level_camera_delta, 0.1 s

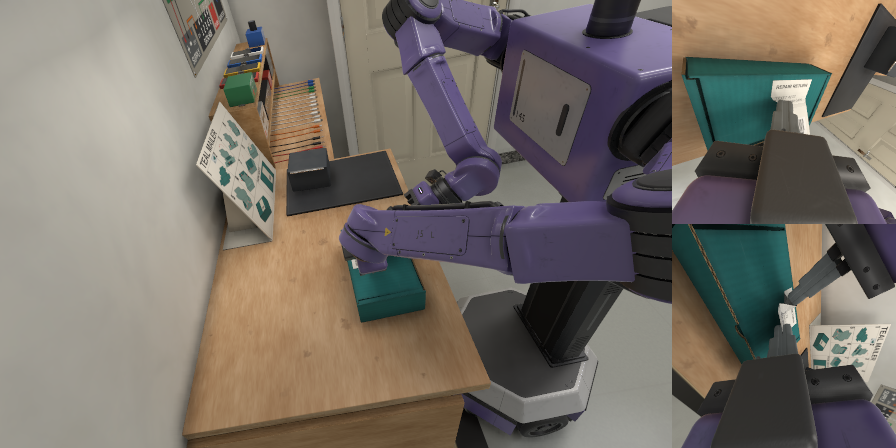R 39 535 534, -81 57 -11, -57 -82 -8, 0. L -20 542 490, -7 83 55, -12 -55 82, 0. Base. Camera 642, -10 67 73, 99 15 0

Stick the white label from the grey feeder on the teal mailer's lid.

R505517501500500500500 L486508512504500501500 B500500500
